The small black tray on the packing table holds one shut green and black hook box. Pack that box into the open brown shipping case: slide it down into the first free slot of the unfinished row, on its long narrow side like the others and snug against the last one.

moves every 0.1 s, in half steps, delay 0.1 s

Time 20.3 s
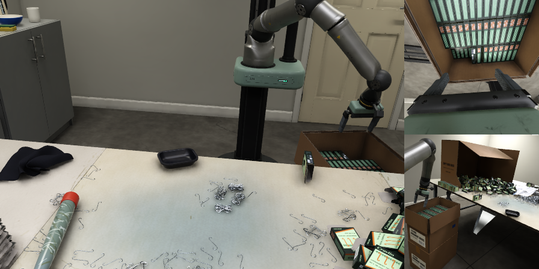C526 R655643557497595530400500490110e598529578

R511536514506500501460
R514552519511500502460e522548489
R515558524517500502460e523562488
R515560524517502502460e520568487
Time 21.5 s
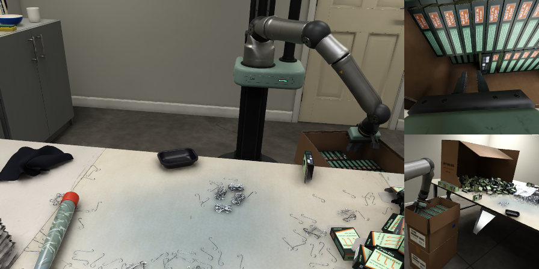C526 R660669565496589546400500491021e607556573

hold
R500518500
R500538500
R498540501
R496530498
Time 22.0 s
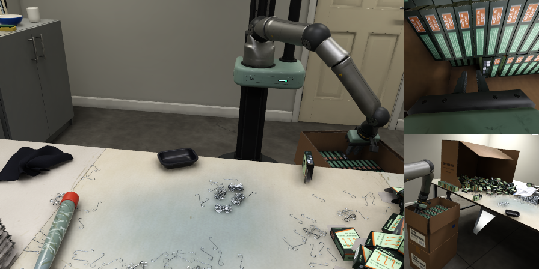C526 R660674565496589546400500491021e607559573

R493516498
R492506499
R492500499
R493500500
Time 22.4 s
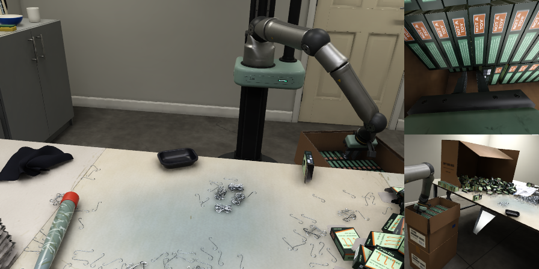C526 R659678565496589546400500491021e607562573

R494498499
R494498499
hold
hold
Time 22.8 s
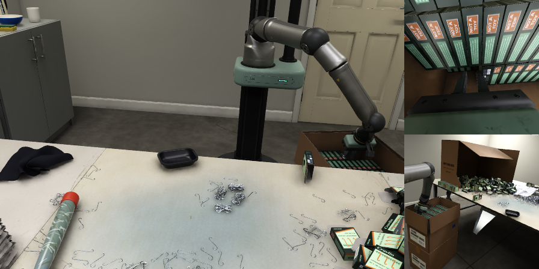C526 R658678565496589545400500491021e606562573

R503500500
R506498501
R508488501
R510472500
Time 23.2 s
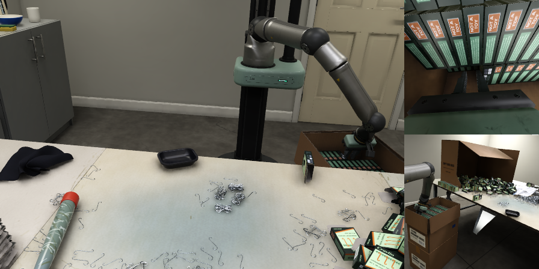C526 R658677565496589546400500491021e606562573

R506454498
R498440494497500500527
R492430486492500499500
R489424478486500498540
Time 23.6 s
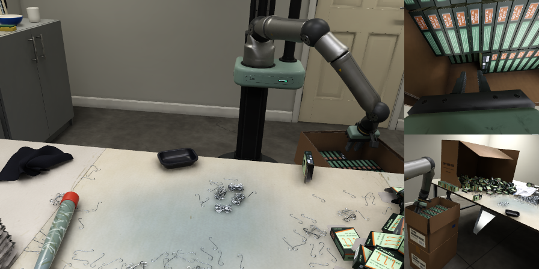C526 R659666564496590544400500491041e605554573

R487426480486500498532
R488432481486500498537
R490444483487500500500
R491452484490500500507
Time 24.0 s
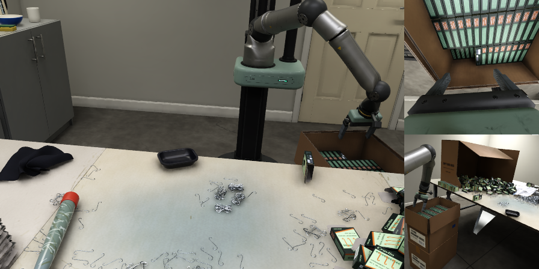C526 R656650560497594533400500491103e601536576

R493464490
R495474494497498500500
R499486496
hold
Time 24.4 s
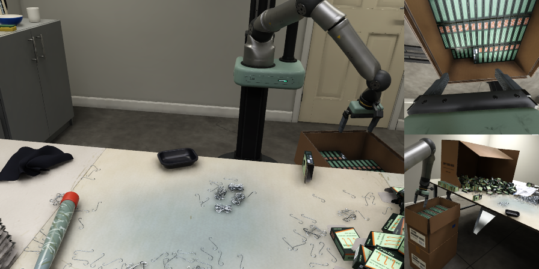C526 R655643558497596529400500490110e598529578

hold
hold
hold
hold
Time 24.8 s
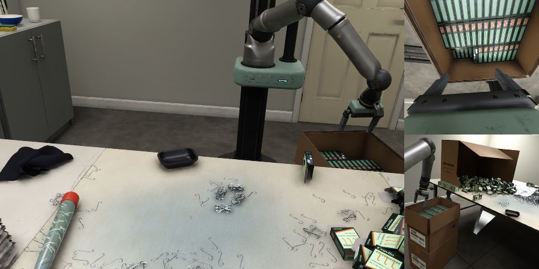C526 R655643558497596529400500490110e598528578

hold
hold
hold
hold
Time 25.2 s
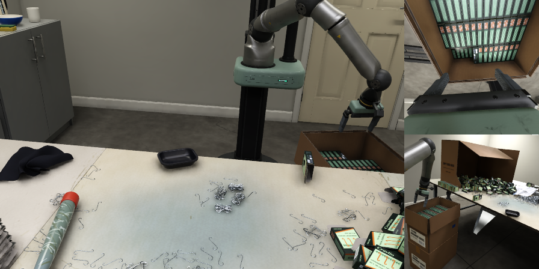C526 R655643558497596529400500490110e598528578

done
